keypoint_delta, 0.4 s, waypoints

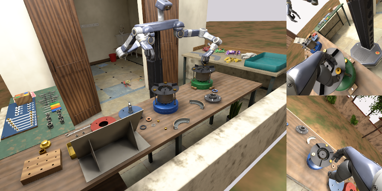R 19 356 1326, 0 100 0, 62 0 -78, 38, tips 15 20 125, 24 73 125, 6 73 126, -10 40 66, -21 39 60. L 612 556 1679, 0 100 1, 96 0 29, 32, tips 15 -24 124, 24 -70 126, 7 -70 125, -10 -40 66, -22 -39 60. Base. Camera 782, -4 47 88, 100 9 0

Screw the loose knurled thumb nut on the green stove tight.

R500501500497499503502499496t500500500i500500500m500500500l500500500 L501501500473500537528501463t500501500i500499500m500500500r500500500l500500500 B500500500
